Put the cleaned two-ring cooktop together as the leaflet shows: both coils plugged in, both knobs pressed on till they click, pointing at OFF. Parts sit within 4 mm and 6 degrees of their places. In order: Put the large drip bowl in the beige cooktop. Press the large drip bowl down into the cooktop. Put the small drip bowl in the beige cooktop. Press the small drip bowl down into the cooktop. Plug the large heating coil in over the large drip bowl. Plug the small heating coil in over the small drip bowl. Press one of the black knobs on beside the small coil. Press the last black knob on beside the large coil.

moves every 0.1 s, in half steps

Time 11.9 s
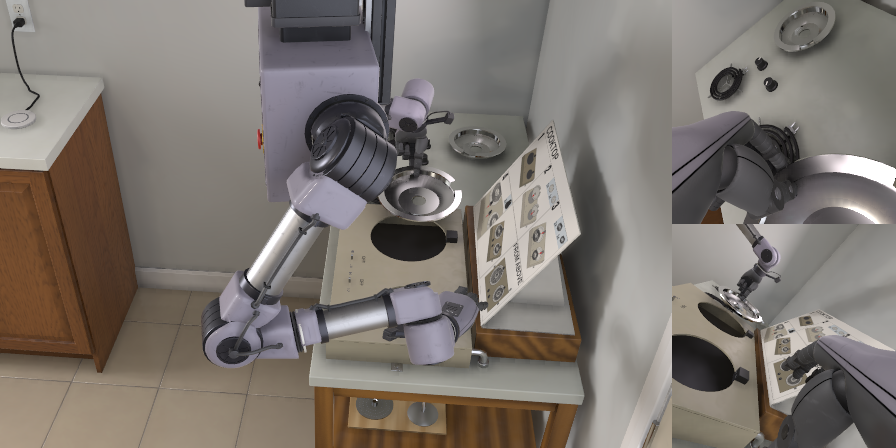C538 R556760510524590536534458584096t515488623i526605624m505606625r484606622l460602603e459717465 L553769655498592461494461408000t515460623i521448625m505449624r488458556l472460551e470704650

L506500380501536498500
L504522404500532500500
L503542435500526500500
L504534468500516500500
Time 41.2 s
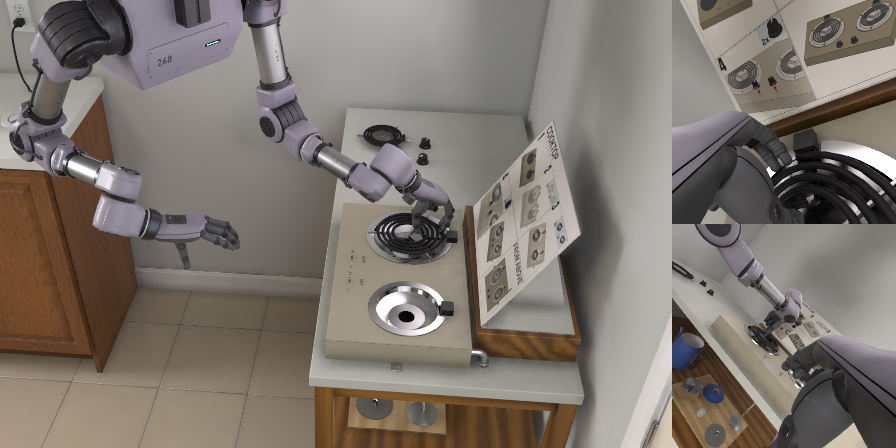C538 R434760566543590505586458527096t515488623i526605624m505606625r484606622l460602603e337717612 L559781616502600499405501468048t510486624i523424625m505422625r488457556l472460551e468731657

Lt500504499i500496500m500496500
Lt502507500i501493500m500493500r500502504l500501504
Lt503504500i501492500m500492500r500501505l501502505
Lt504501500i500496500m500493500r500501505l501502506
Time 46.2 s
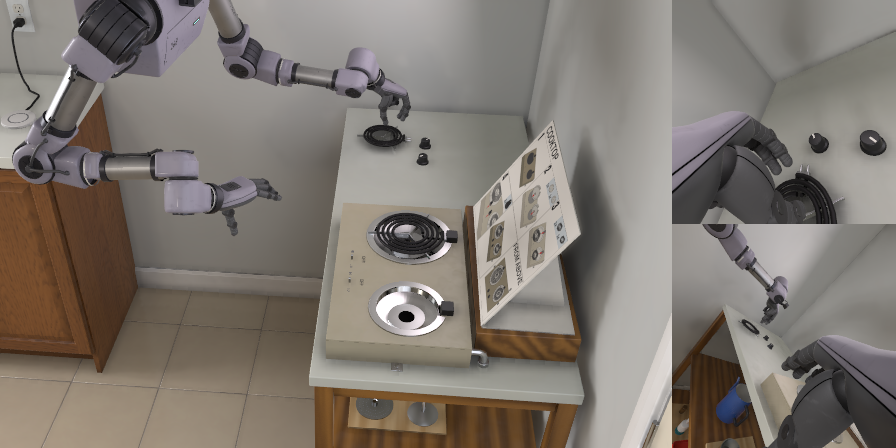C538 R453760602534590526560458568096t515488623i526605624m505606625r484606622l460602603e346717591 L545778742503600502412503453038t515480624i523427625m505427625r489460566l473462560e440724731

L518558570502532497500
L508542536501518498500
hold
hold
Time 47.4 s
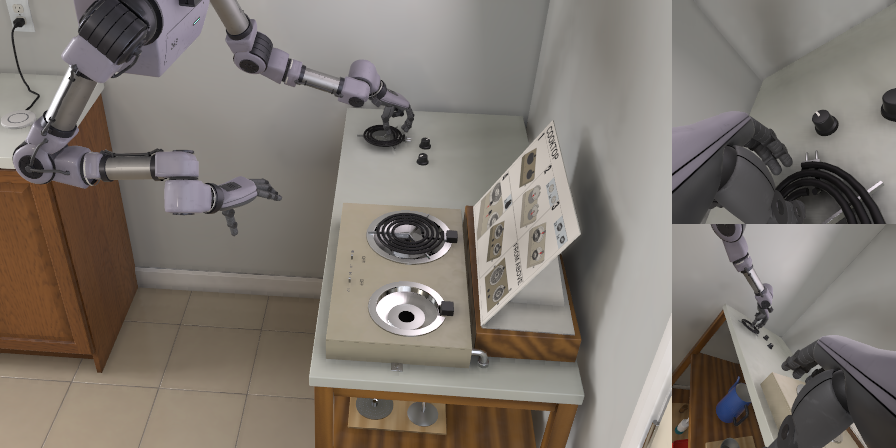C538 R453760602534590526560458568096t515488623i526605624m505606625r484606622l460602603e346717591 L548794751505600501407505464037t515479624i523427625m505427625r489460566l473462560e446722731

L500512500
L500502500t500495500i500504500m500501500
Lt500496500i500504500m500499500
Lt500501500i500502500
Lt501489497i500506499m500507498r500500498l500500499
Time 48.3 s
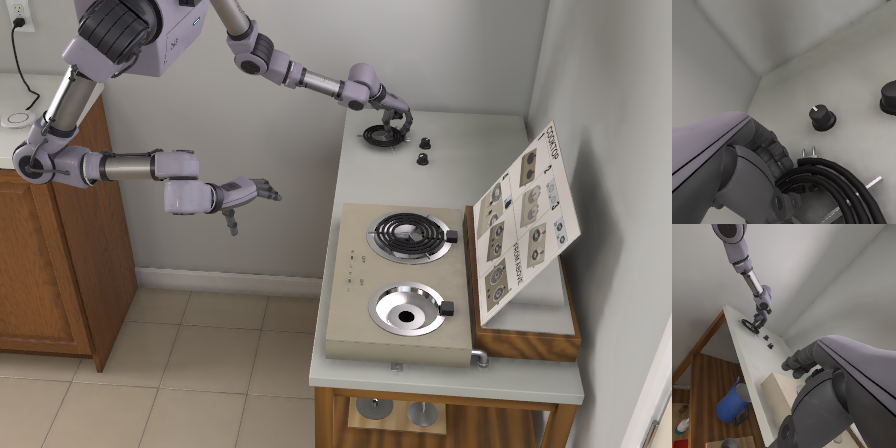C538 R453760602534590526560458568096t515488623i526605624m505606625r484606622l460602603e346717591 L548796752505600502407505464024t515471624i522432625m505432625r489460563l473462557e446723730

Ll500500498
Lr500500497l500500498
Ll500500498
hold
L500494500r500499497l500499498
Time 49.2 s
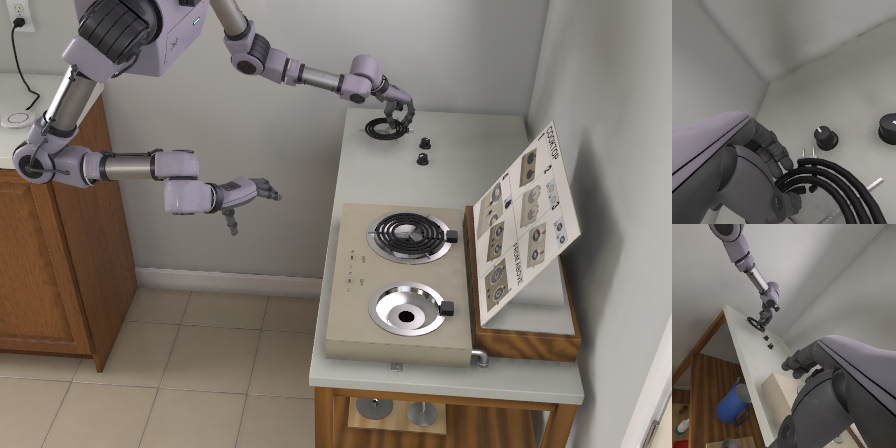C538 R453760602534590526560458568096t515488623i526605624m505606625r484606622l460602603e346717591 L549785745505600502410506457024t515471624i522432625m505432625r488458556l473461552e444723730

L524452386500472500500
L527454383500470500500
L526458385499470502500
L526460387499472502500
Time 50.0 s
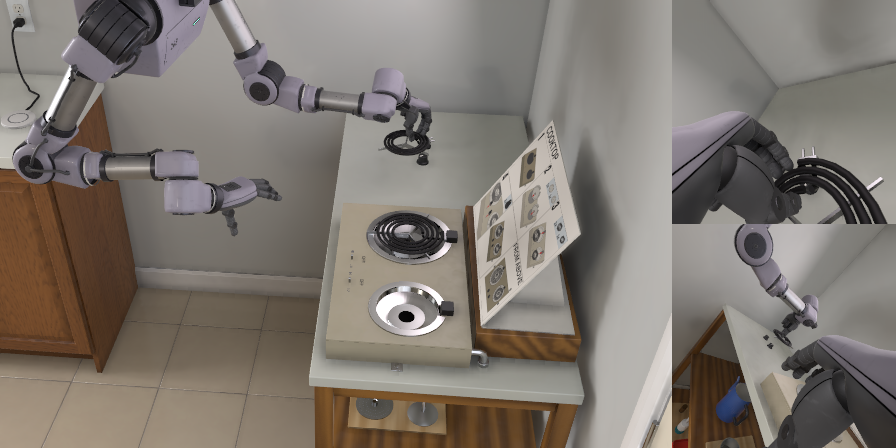C538 R453760602534590526560458568096t515488623i526605624m505606625r484606622l460602603e346717591 L557771707504600504430506429024t514471624i522432625m505432625r488458556l472461551e456726694

hold
hold
hold
hold
B501498496
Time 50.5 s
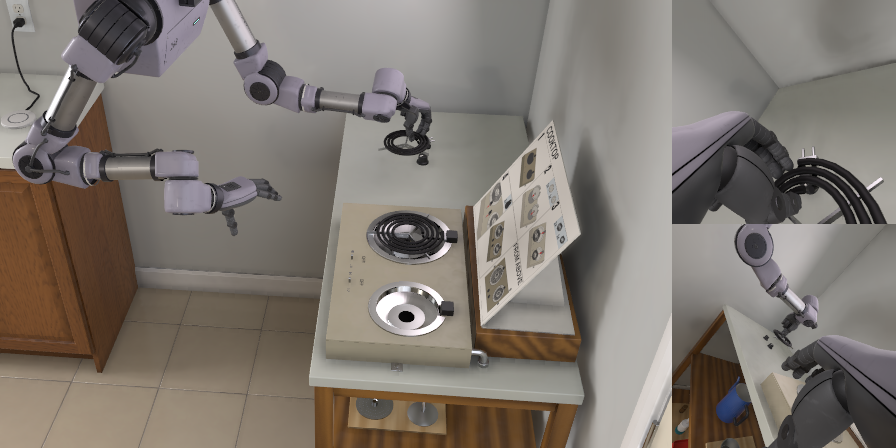C538 R453760602534590526560458568096t515488623i526605624m505606625r484606622l460602603e346717591 L557771707504600504429506429024t514471624i522432625m505432625r488458556l472461551e456726694

B502491486
B503481472
B505470457
B506461444
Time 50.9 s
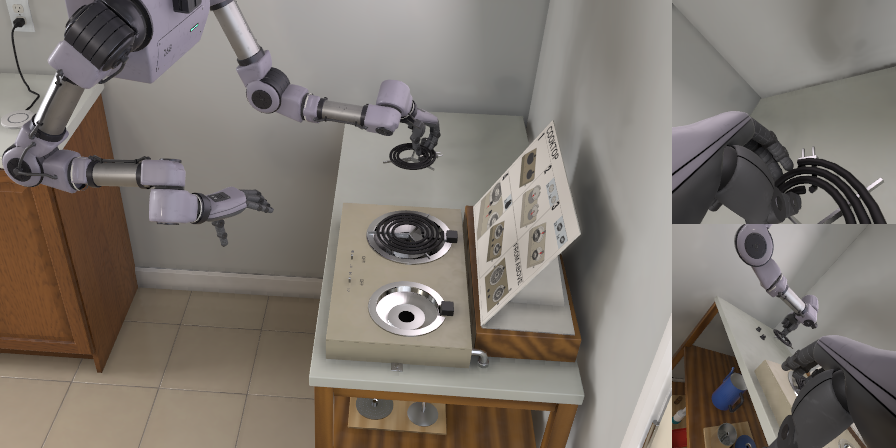C538 R447760588536590523566458562096t515488623i526605624m505606625r484606622l460602603e342717588 L561771683504600504423506436024t514471624i522432625m505432625r488458556l472461551e459726683

B507455435
B507450429
B507448424
Lt506467486r500499499l500499500 B507447423
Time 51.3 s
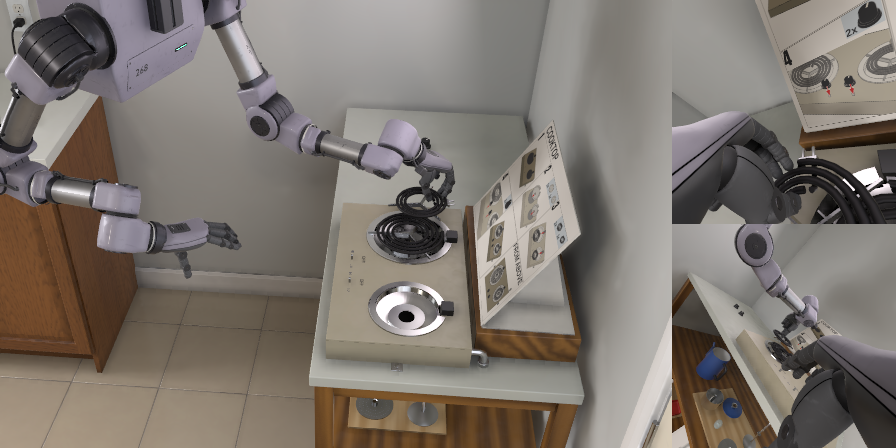C538 R431760559540590515578458547096t515488623i526605624m505606625r484606622l460602603e329717581 L563771628505600503412506454024t514471624i522432625m505432625r488458556l472461551e462725650

B506449425
B506454434
B505461443
B505468453
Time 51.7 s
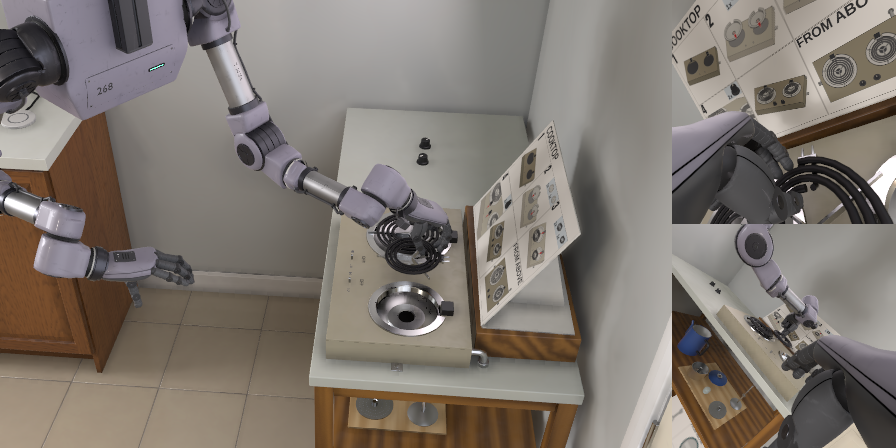C538 R411760536542590507585458532096t515488623i526605624m505606625r484606622l460602603e314717577 L553771579506600502405506471024t517472624i522432625m505433625r488457555l472460551e459725618

B504478467
B502488482
hold
Lt502467486m500515495
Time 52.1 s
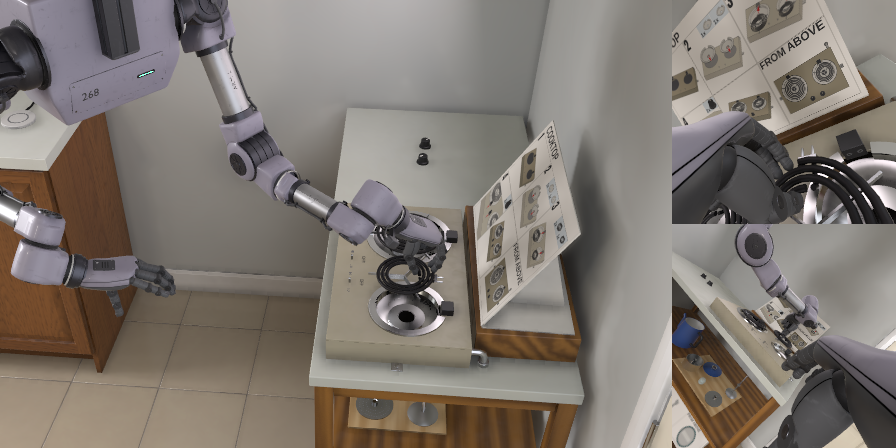C538 R406760531543590505586458528096t515488623i526605624m505606625r484606622l460602603e309717576 L549771567506600502403506475024t517472624i522432625m505433625r488457555l472460551e456725608

hold
hold
L498498499499500502500
L500498500
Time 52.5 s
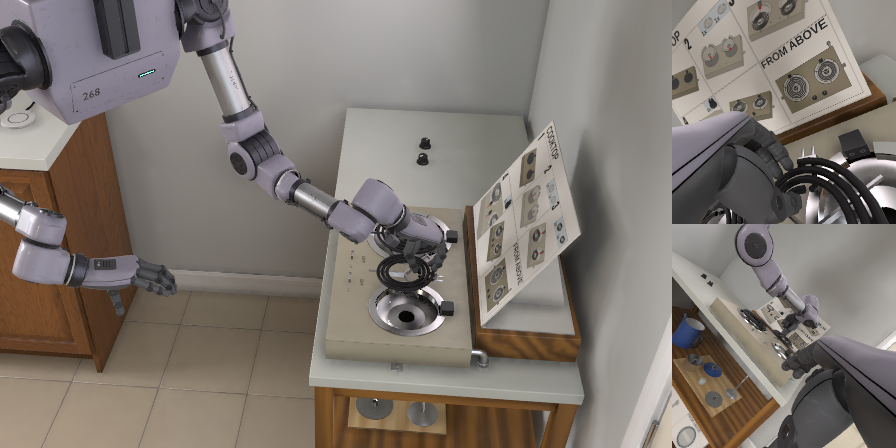C538 R406760531543590505586458528096t515488623i526605624m505606625r484606622l460602603e309717576 L550771568505600501403505475024t515471624i522432625m505433625r488457555l472460551e456726609

hold
hold
L489502464500494503500
L480510433502486504500
L479530425501482506500
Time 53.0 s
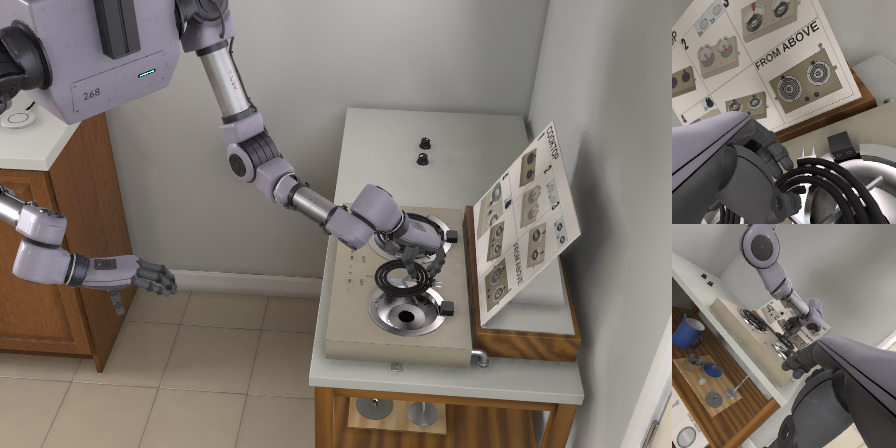C538 R406760531543590505586458528096t515488623i526605624m505606625r484606622l460602603e309717576 L548772561504600502404504471024t514471624i522432625m505432625r488457555l472460551e456724602

L484548448502484504500
L491538476500490503500
hold
hold
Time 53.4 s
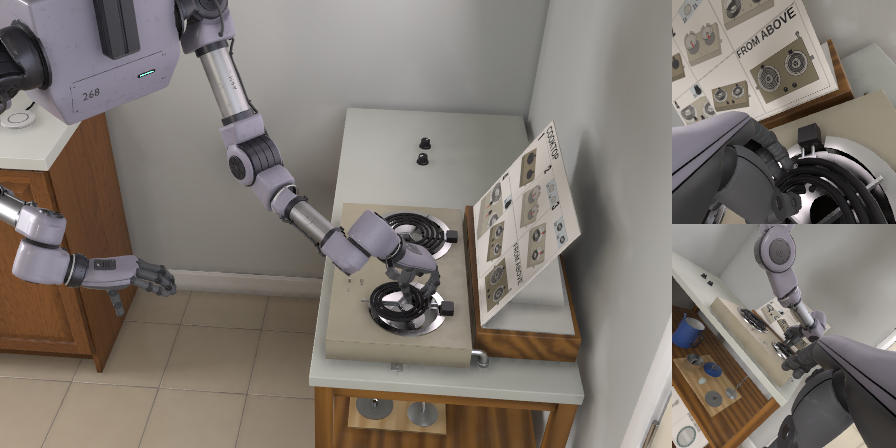C538 R406760531543590505586458528096t515488623i526605624m505606625r484606622l460602603e309717576 L545779554502600503407503463024t514471624i522432625m505432625r488457555l472460551e458720594

hold
Lt505467486m500516493
hold
hold
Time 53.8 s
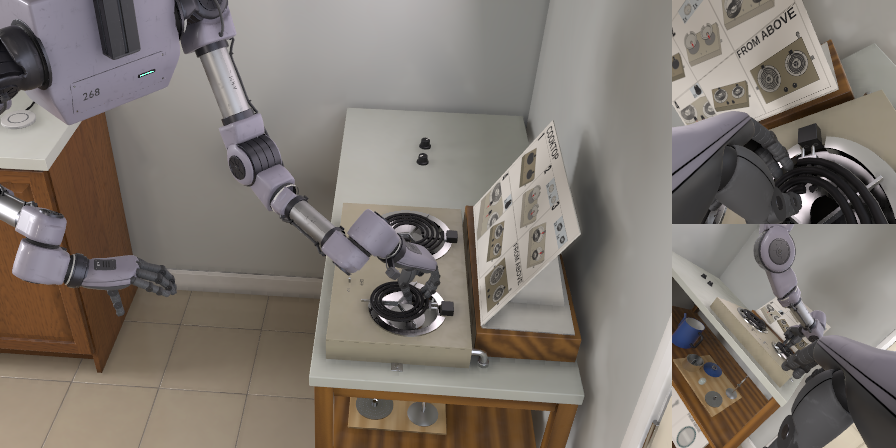C538 R406760531543590505586458528096t515488623i526605624m505606625r484606622l460602603e309717576 L545779554502600503407503464024t515471624i522432625m505433625r488457555l472460551e458720595

hold
L508508499
L516516499500498503500
L523512499
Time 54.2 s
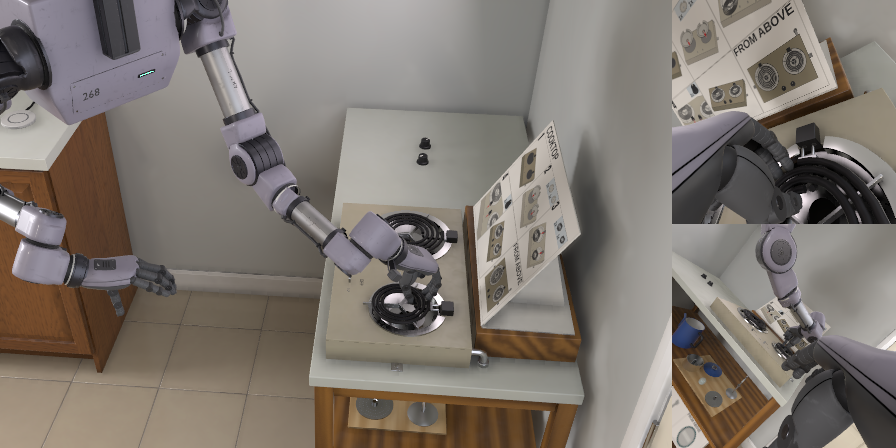C538 R406760531543590505586458528096t515488623i526605624m505606625r484606622l460602603e309717576 L547781554501600503407502463024t515471624i522432625m505433625r488457555l472460551e459719594

L524502498499498502500
L516498499
hold
hold
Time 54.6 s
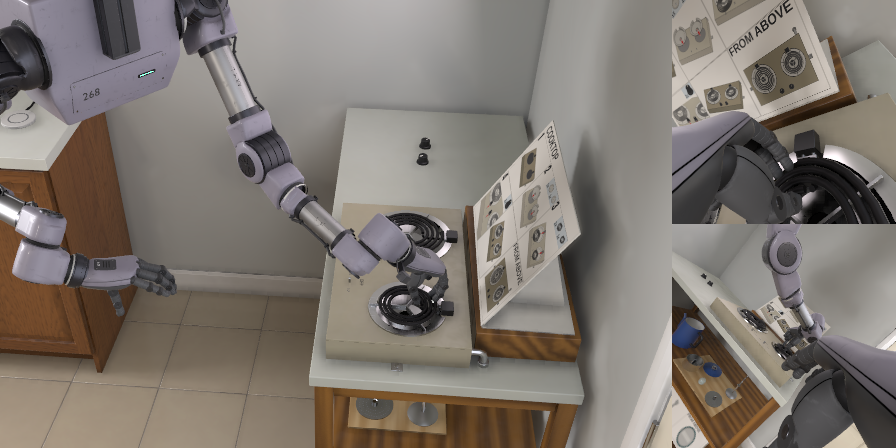C538 R406760531543590505586458528096t515488623i526605624m505606625r484606622l460602603e309717576 L550781554500600503407501462024t515471624i522433625m505433625r488457555l472460551e463717592

L508498499
L518496496
L522494494
L526492492t505466486i499515495m500515494
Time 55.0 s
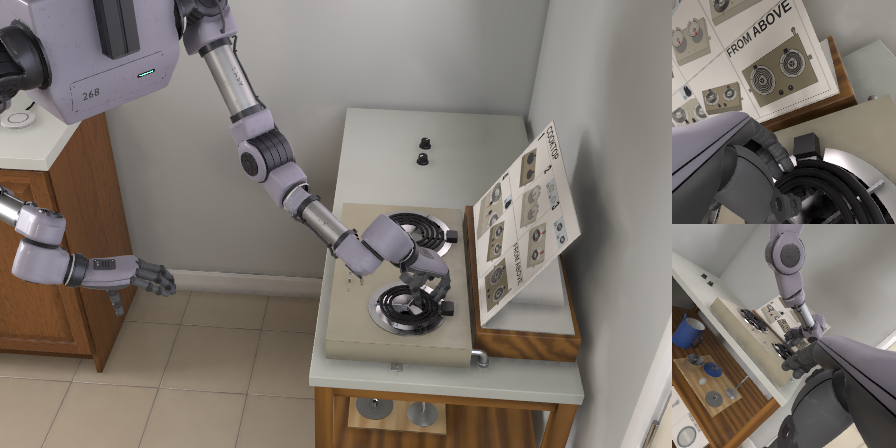C538 R405760531542590505586458528096t515488623i526605624m505606625r484606622l460602603e309717576 L551781554500600503407501462024t514473624i522435624m505434624r488457555l472460551e465715591

L530490490
L532488487
L528488489
L522488494
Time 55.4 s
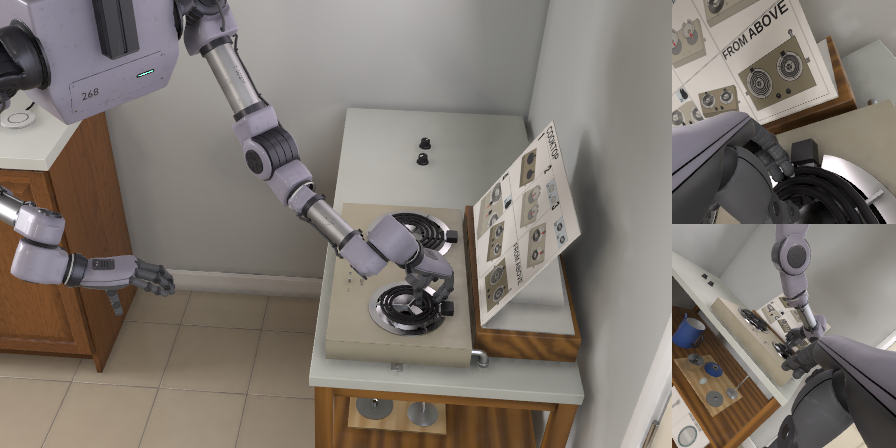C538 R405760531542590505586458528096t515488623i526605624m505606625r484606622l460602603e309717576 L553781553499600503407500462025t508479624i522441623m505437624r488457555l472460551e468712589

L501492498t510459485
L485496504
L483498503
Lt507465486i499514495m500517492
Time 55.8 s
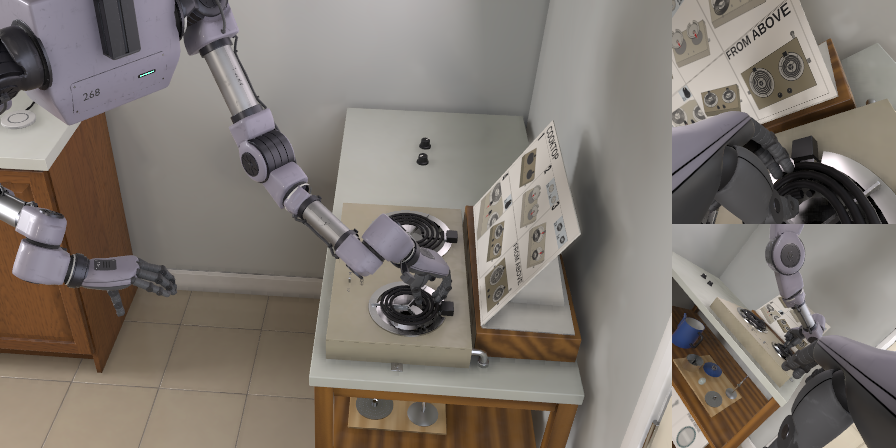C538 R406760531543590505586458528096t515488623i526605624m505606625r484606622l460602603e309717576 L552781553501600502407501463024t511473624i522435624m505432625r488457555l472460551e464716591

Lt507468487i499517494
hold
L499500502500500500500
hold
Lt506468488m500519492
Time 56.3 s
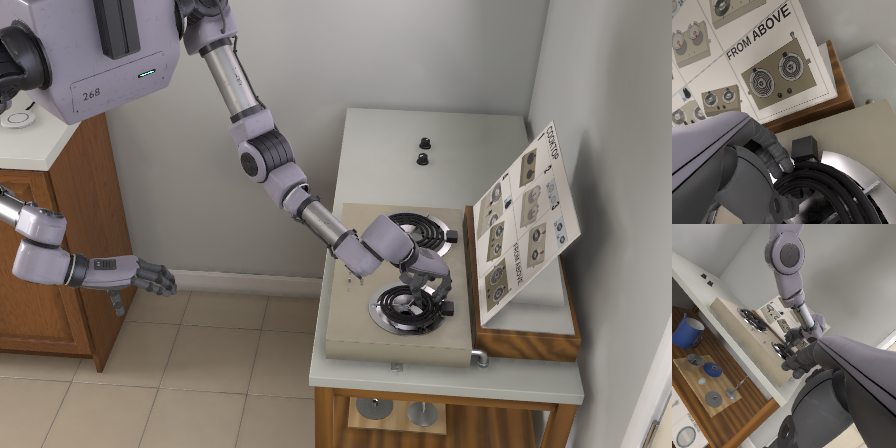C538 R406760531543590505586458528096t515488623i526605624m505606625r484606622l460602603e309717576 L552781553501600502407502463024t510474624i522435624m505433625r488457555l472460551e464716592

hold
L500500500500500500500
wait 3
Lt505469489i499516495m500518492
L499500502t502484496i499508498m500509497
L496500502502498501500t501500500i500499500m500501500
L495500504t500501500m500499500
Li500499500
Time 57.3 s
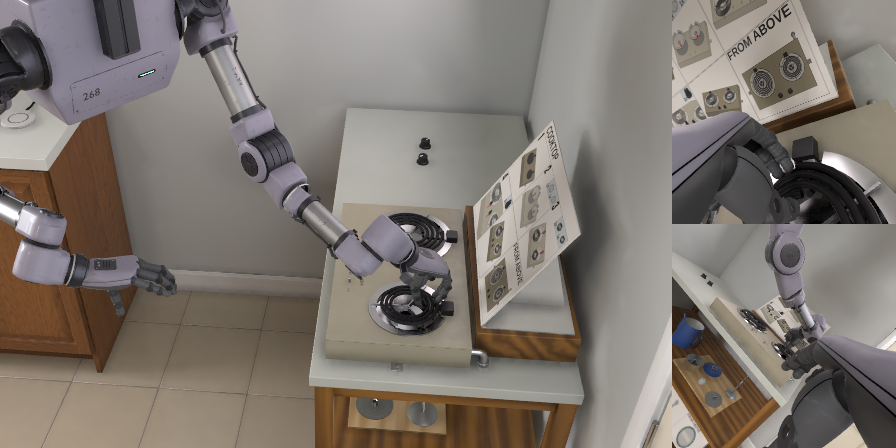C538 R406760531543590505586458528096t515488623i526605624m505606625r484606622l460602603e309717576 L552781553501600502407502462028t511475625i522434624m505432625r488457555l472460551e464716591

Lm500500499
Lt500501500i500499500m500499500
Lt500506500i500495500m500495500r500501501l500500501
Lt503507499i501492500m500493500r500501505l500501504
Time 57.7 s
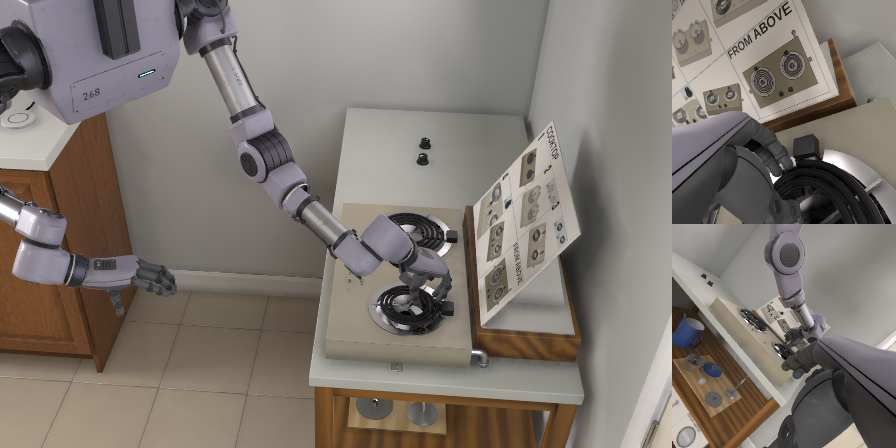C538 R406760531543590505586458528096t515488623i526605624m505606625r484606622l460602603e309717576 L551781554501600503407502462034t511478624i523430625m505428625r488458556l472460551e464716592

Lt503504500i501493501m500495500r500502508l500501504
Lt504502500i500497501m500499500r500502508l500501505
Li500501500m500502500r500501505l500501504
L503500500t502499500i500502500r500501503l500501504
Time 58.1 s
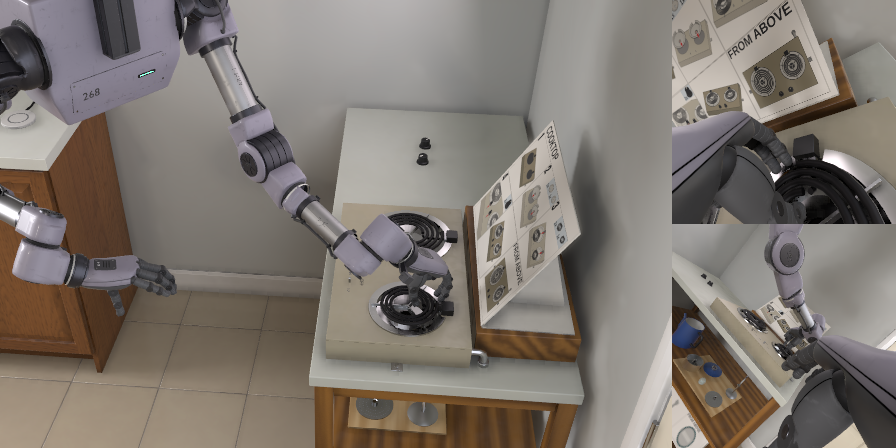C538 R406760531543590505586458528096t515488623i526605624m505606625r484606622l460602603e309717576 L551781553501600503407502462040t515481624i523426625m505426625r489460564l473461557e464716592

L503496500t500499500l500501503
L503490500t500499500m500501500
L501472506500512500500i500501500
L500448513500530500500i500501500
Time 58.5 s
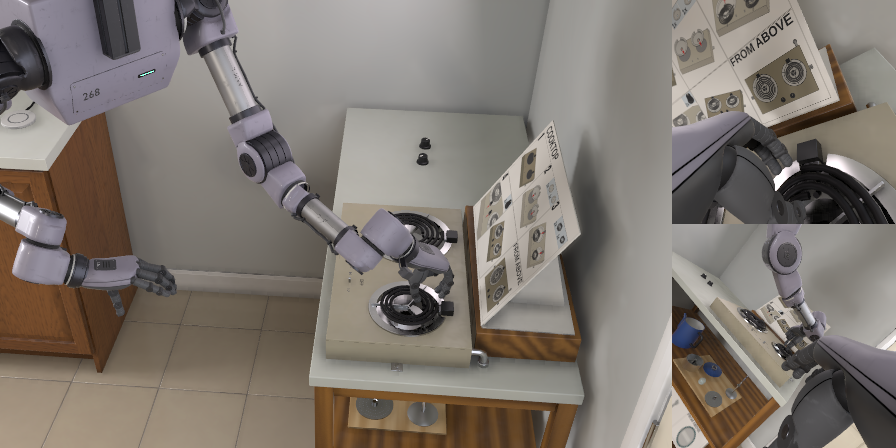C538 R406760531543590505586458528096t515488623i526605624m505606625r484606622l460602603e309717576 L552777554501600502405502468038t515480624i523427625m505427625r489460566l473462560e463717593

L500450537499550502500i500499500
L501470563499564502500i500499500m500499500
L499490582499574502500
L499496586500576500500t500501500
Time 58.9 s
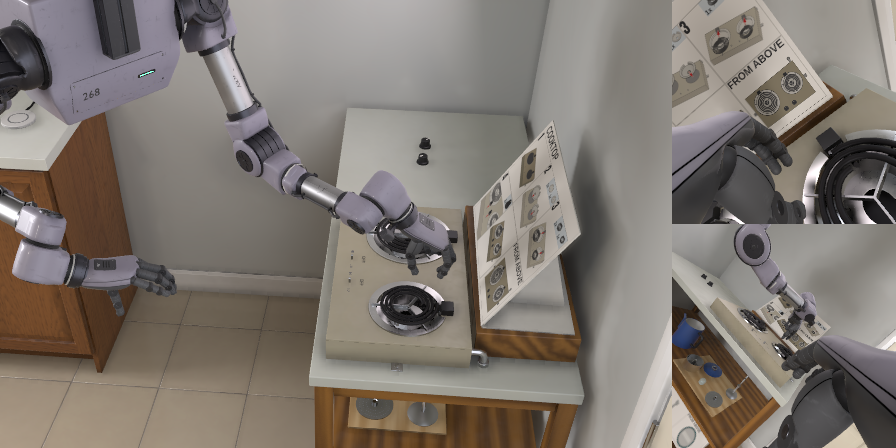C538 R406760531543590505586458528096t515488623i526605624m505606625r484606622l460602603e309717576 L551771567501600502401501514039t515480624i523426625m505426625r489460566l473462560e459725612

L501498583500576500500i500499500m500499500
L500500584499576502500
L501500586498576503500t500501500m500499500
L500500584498576503500
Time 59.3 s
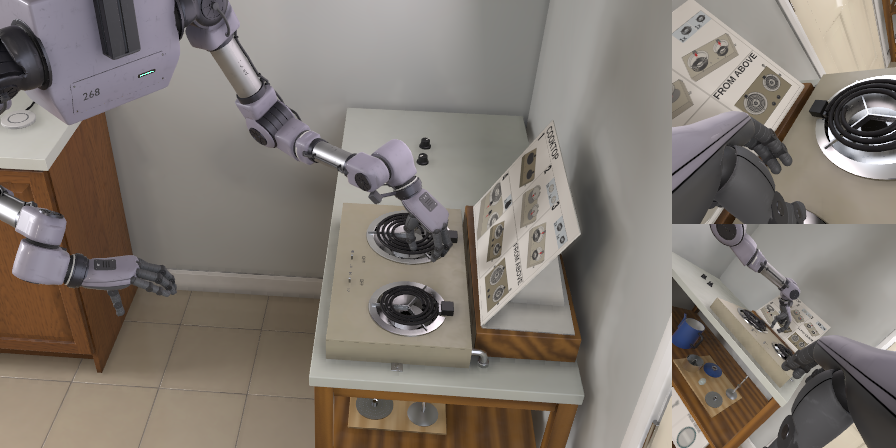C538 R406760531543590505586458528096t515488623i526605624m505606625r484606622l460602603e309717576 L551771584502600501422501563041t515481624i523425625m505425625r489460566l473462560e463724641

L499498579499572502500t500501500i500499500m500499500
L500498574499566502500
L502500551498544503500
L503500527498520503500
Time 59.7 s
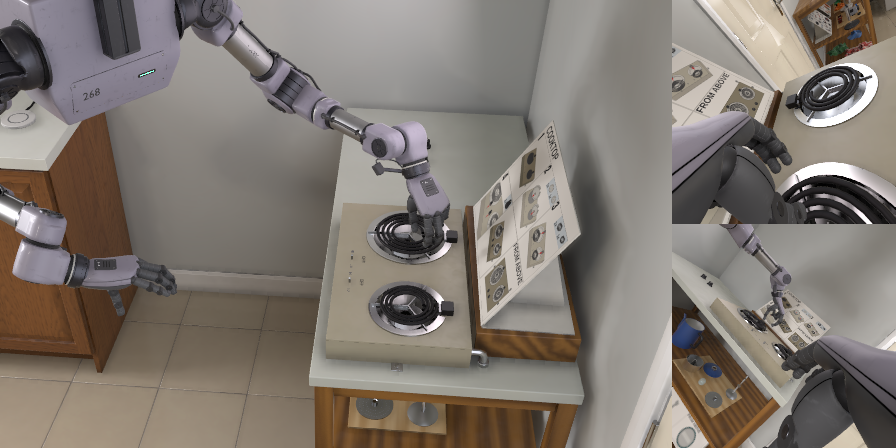C538 R406760531543590505586458528096t515488623i526605624m505606625r484606622l460602603e309717576 L551771597502600500453501589042t515481624i523425625m505425625r489460566l473462560e472714661

hold
hold
L502500501500500500500
hold
B500501501
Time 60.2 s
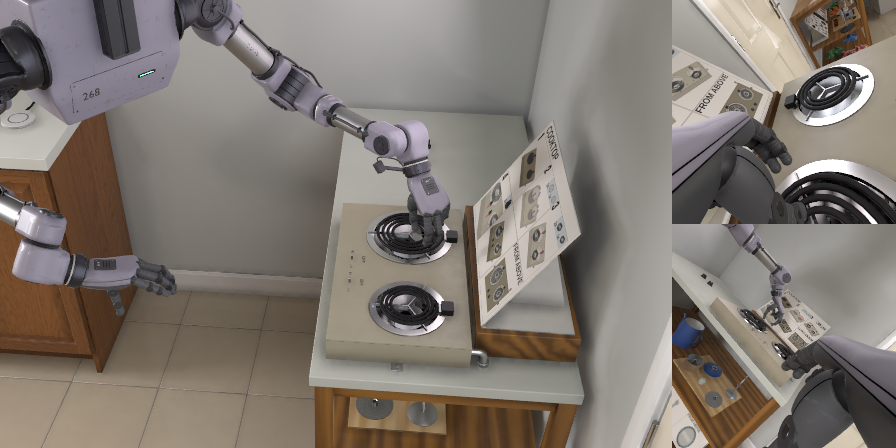C538 R406760531543590505586458528096t515488623i526605624m505606625r484606622l460602603e309717576 L551771597501600500454501589042t515481624i523425625m505425625r489460566l473462560e473713662

B499508507
B498521519
B497536532
B496548543
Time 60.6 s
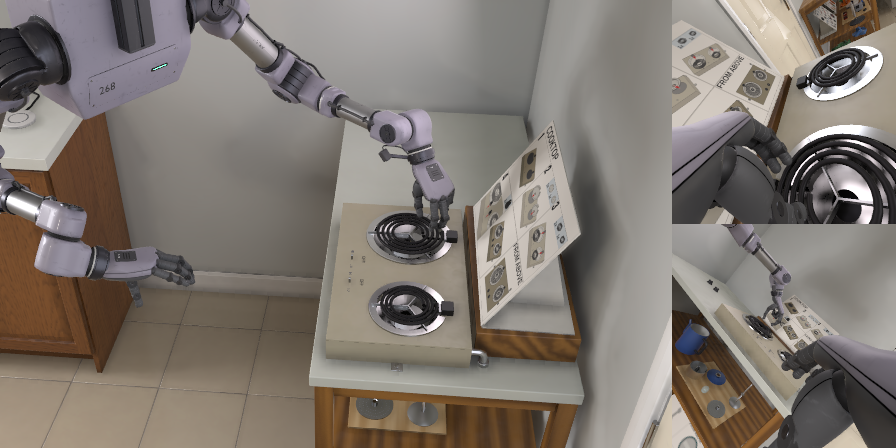C538 R416760540542590508584458533096t515488623i526605624m505606625r484606622l460602603e315717578 L557771615501600500448501586042t515481624i523424625m505425625r489460566l473462560e475713673

B494557551
B493562556
B492563557
B492562556
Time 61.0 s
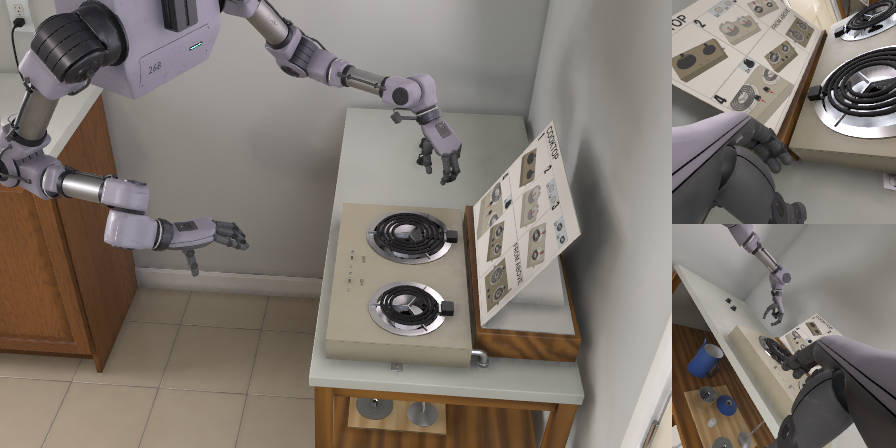C538 R441760567540590514578458546096t515488623i526605624m505606625r484606622l460602603e334717588 L567771664501600500435501576042t515481624i523424625m505425625r489460566l473462560e477712706

B493556551
B495547544
B497536534
B498523521
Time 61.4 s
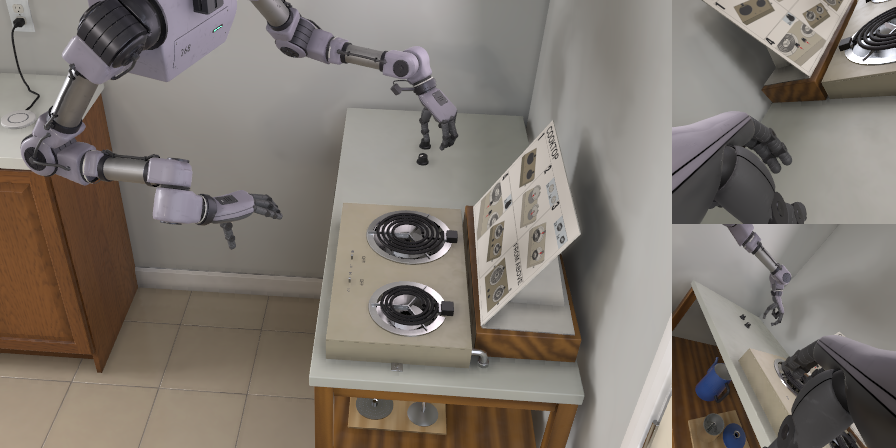C538 R455760589538590519572458555096t515488623i526605624m505606625r484606622l460602603e348717598 L569771701501600500427501568042t515481624i523424625m505425625r489460566l473462560e474712734

hold
hold
hold
hold
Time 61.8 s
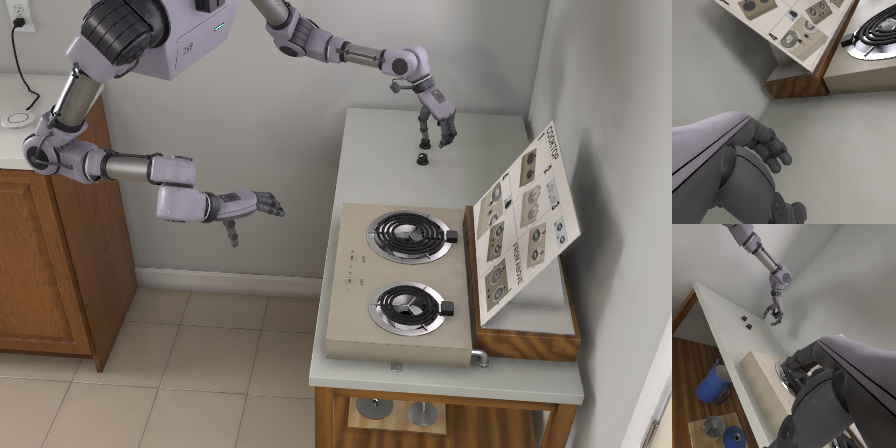C538 R456760590538590519572458556096t515488623i526605624m505606625r484606622l460602603e349717599 L569771702501600500426501568042t515481624i523424625m505425625r489460566l473462560e474713737

hold
hold
L498502503500502500500
L492508524500518500500
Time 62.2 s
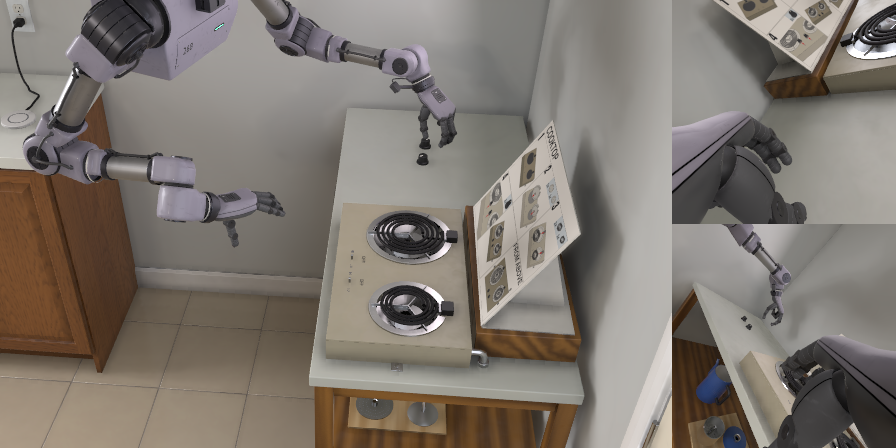C538 R456760590538590519572458556096t515488623i526605624m505606625r484606622l460602603e349717599 L569771702501600500428501569042t515481624i523424625m505425625r489460566l473462560e474712737

L486518546500534500500
L480528565500548503500
L478538566500552503500
L485546551499552502500
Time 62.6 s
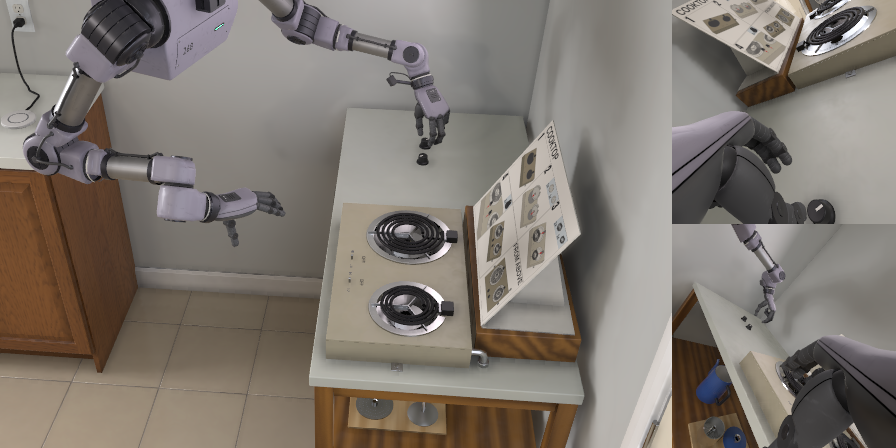C538 R456760590538590519572458556096t515488623i526605624m505606625r484606622l460602603e349717599 L565778715500600500454500589042t515481624i523424625m505425625r489460566l473462560e478706742

L490550530499544502500
L496534509500528500500
hold
hold
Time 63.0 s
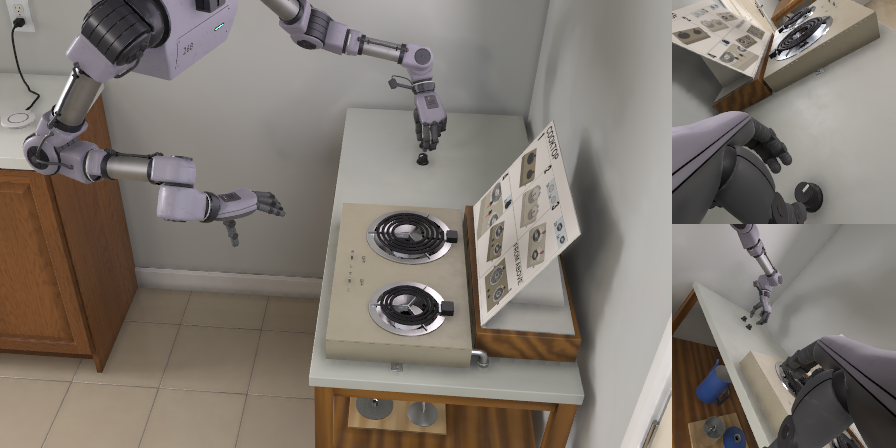C538 R456760590538590519572458556096t515488623i526605624m505606625r484606622l460602603e349717599 L564783718500600500470500595042t515481624i523424625m505425625r489460566l473462560e484707736

hold
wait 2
L498500499
L500500497
hold
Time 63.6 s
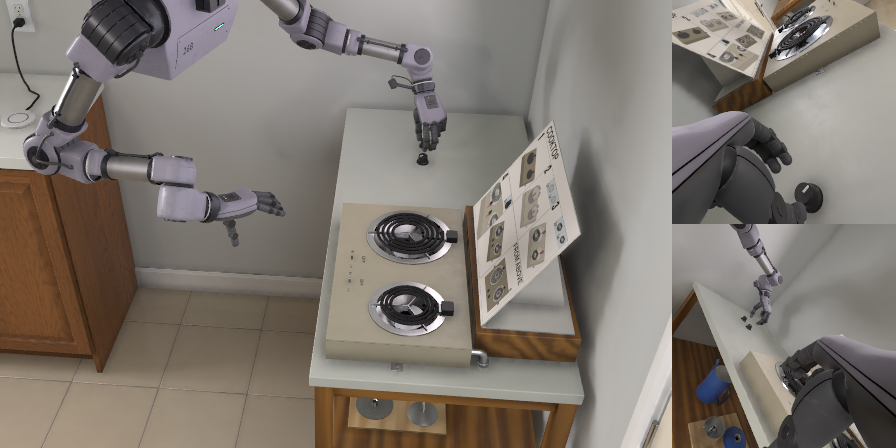C538 R456760590538590519572458556096t515488623i526605624m505606625r484606622l460602603e349717599 L564783717500600500470500595042t515481624i523424625m505425625r489460566l473462560e484707736

hold
hold
L500524503499500502500
L500546503t500498500i500502500m500501500
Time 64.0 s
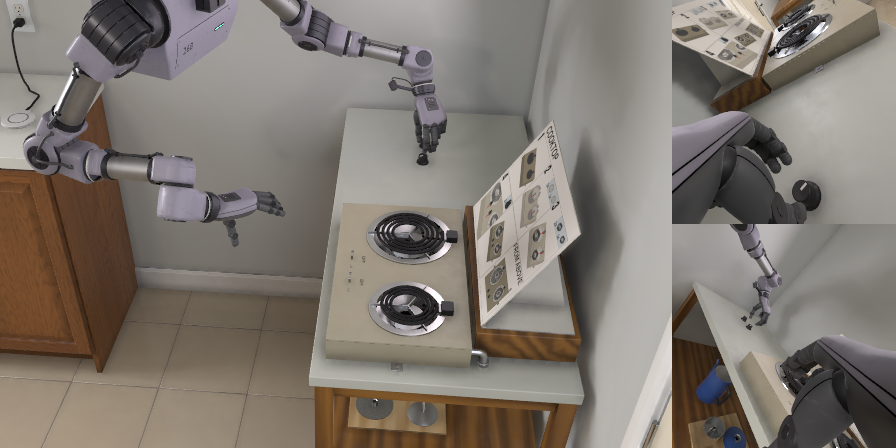C538 R456760590538590519572458556096t515488623i526605624m505606625r484606622l460602603e349717599 L564787718500600500469500595042t515481624i523424625m505425625r489460566l473462560e485708735

L500554500t500495500i500505500m500505500
L500548500
L500530500t500496500i500505500m500505500
L500512500t500496500i500505500m500505500
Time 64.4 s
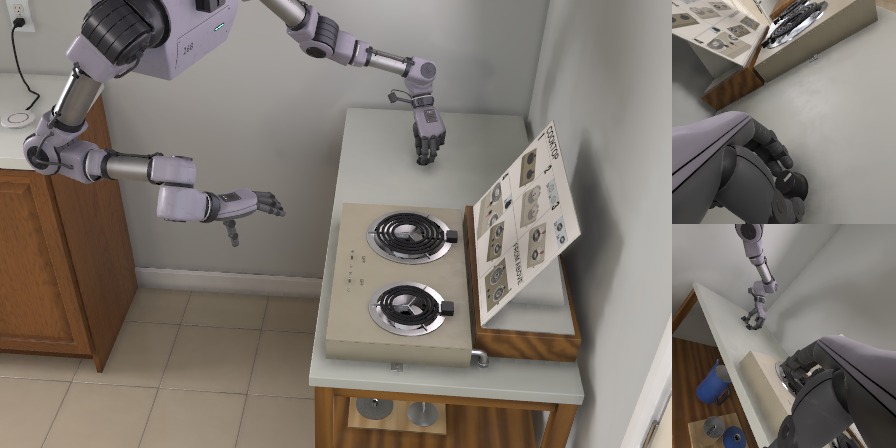C538 R456760590538590519572458556096t515488623i526605624m505606625r484606622l460602603e349717600 L564795717500600499469501595031t515476624i523430625m505430625r489460566l473462560e490709727

Li500505500m500505500
Lt500497500i500505500m500505500
Lt500496500i500505500m500505500
Lt500496500i500505500m500505500
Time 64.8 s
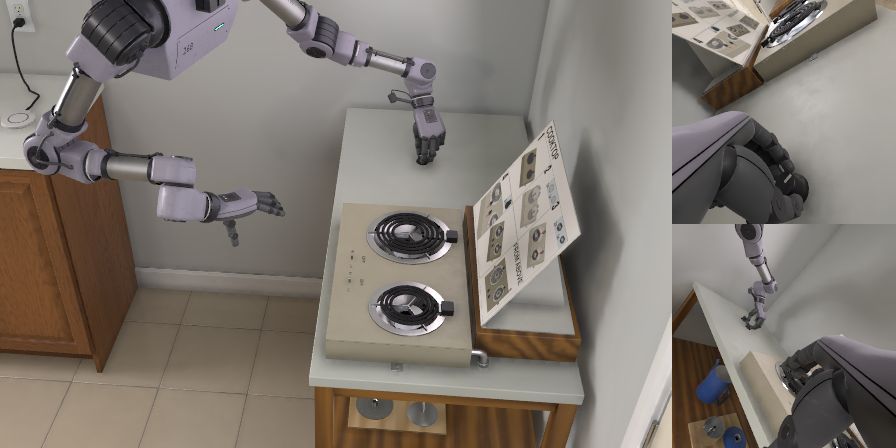C538 R456760590538590519572458556096t515488623i526605624m505606625r484606622l460602603e349717599 L564795718500600500469500595022t515473624i522436626m505436625r489460566l473462560e490709727

Lt500501500i499505500m500505500
Lt501488497i500506498m500505498r500500499l500500499
L500502500t502475491i499511496m500510495r500500497l500500497
Lt504463485i499515494m500514493
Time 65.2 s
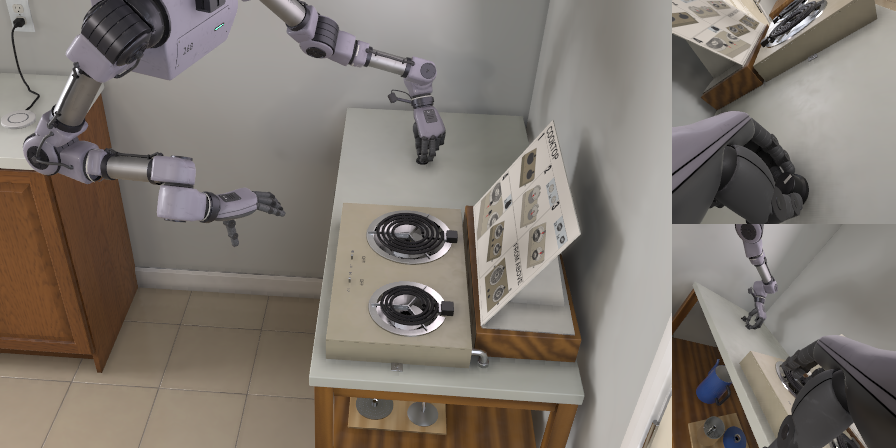C538 R456760590538590519572458556096t515488623i526605624m505606625r484606622l460602603e349717599 L564795718500600500469500595019t515472624i522438625m505438625r489460564l473462558e490709727

Lt504466486i499515494m500514493r500500497
Lt504466486i499517494m500517492r500500497l500500498
L498496499l500500498
L500472500500494500500r500500497l500500498
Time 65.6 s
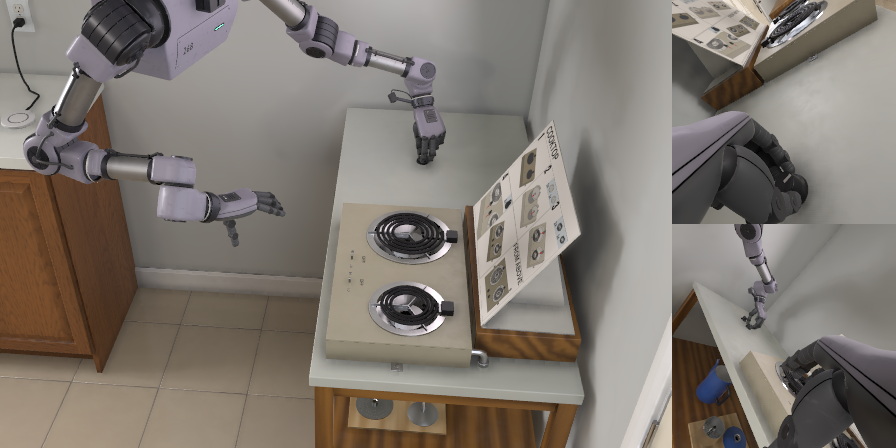C538 R456760590538590519572458556096t515488623i526605624m505606625r484606622l460602603e349717599 L564794717500600500469500595018t515470624i522438625m505437625r489460560l473462555e490709727

L501446498500484500500r500499497l500500498
L502428484500464500500
L500424463500446500500r500499498l500499498
L499428447498438499500
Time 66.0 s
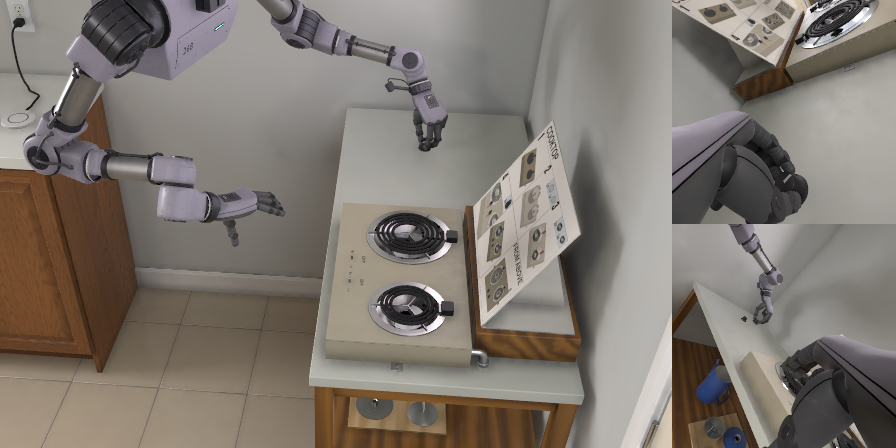C538 R456760590538590519572458556096t515488623i526605624m505606625r484606622l460602603e349717599 L564779713500600501443499582018t515470624i522438625m505437625r488459557l473462553e477708740

L500428443500436497500
L501434448498442496500t505467486r500499499l500499498
L502442454498450496500
L503466475500470497500
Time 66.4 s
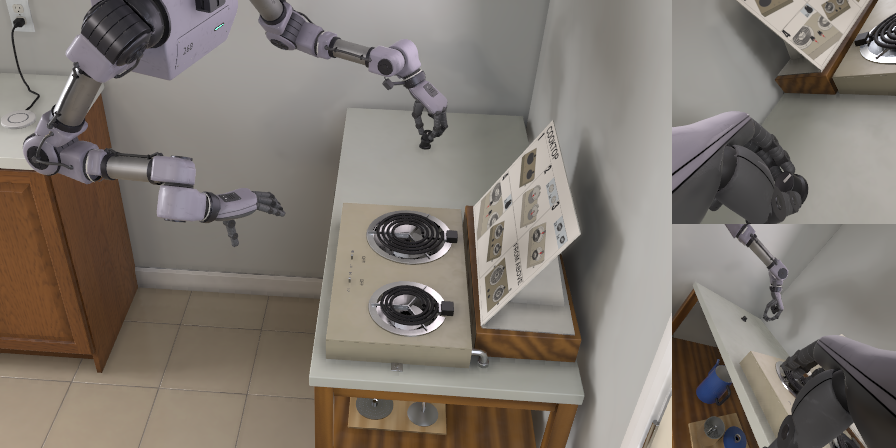C538 R456760590538590519572458556096t515488623i526605624m505606625r484606622l460602603e349717599 L564766703502600500417501555018t515470624i522438625m505437625r488458556l472460551e468711742

hold
L502500501500498500500
hold
L500500500 B500499499
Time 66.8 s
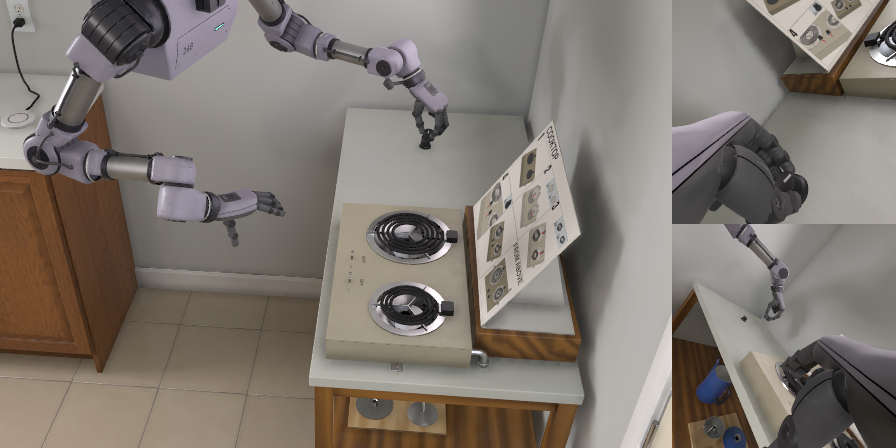C538 R456760590538590519572458556096t515488623i526605624m505606625r484606622l460602603e349717599 L565766702502600500415501553018t515470624i522438625m505437625r488458556l472460551e467712742

B497493494
B492483484
B486471473
B481459463
